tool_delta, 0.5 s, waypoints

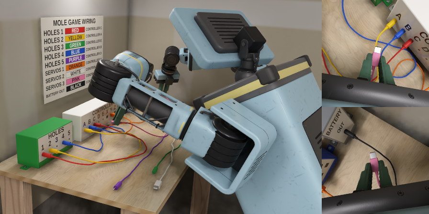R 33 421 1604, -15 92 36, 92 -1 40, 15. L -136 422 1167, -38 92 -12, -29 0 96, 15. Base. Camera 506, 2 30 96, 100 -6 0

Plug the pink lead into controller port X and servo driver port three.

R488425504525500442485 L469610496480500544485
